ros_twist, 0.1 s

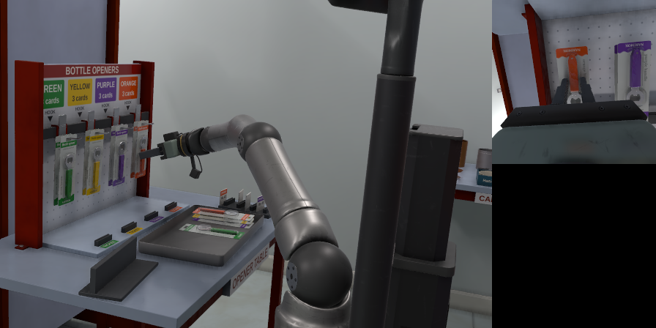R 692 -541 944, 95 0 -32, 0 100 -1, 23. Base. Camera -153 1003 1279, 32 -93 -19, -94 -34 7

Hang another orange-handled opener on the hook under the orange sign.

twist: {linear: {x: 0.000, y: 0.000, z: 0.000}, angular: {x: 0.00, y: 0.00, z: 0.00}}
gripper: {position: 0.042}
cmd_vel: {linear: {x: 0.000, y: 0.000}, angular: {z: 0.00}}
